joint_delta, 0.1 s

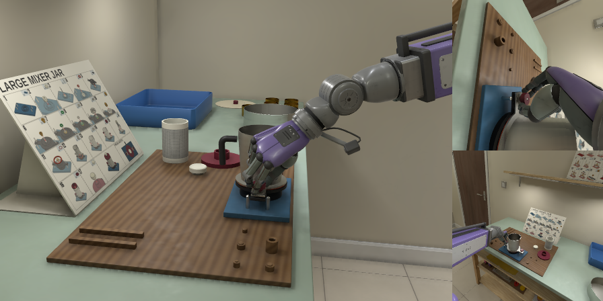R joints -10 74 19 -3 -28 -41, 666 92 79, 34 -38 -86, 74 67 -1, 21, tips 16 30 122, 24 66 123, 6 66 122, -8 29 68, -17 31 59. Torso joints 694. Base. Camera 707 933 406, 3 -95 -30, -100 -4 2

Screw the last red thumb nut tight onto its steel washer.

R491501501441495578485t500512496i499491498m500495498r500500496l501500498 B500500500
